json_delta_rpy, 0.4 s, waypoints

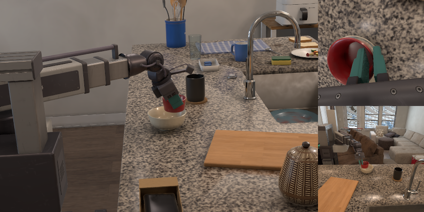R 348 -517 1030, 20 -44 -88, -98 -15 -15, 12. Base. Camera -1387 -424 1609, 95 -2 -32, -3 -100 -5

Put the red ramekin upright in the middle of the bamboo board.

{"arm": {"position": {"x": -111.4, "y": -119.9, "z": 0.2}, "rotation": {"roll": -0.6, "pitch": 0.6, "yaw": -14.6}, "grip": 0.00}, "base": {"forward": -0.1, "left": 0.0, "turn_left": 0.0}}
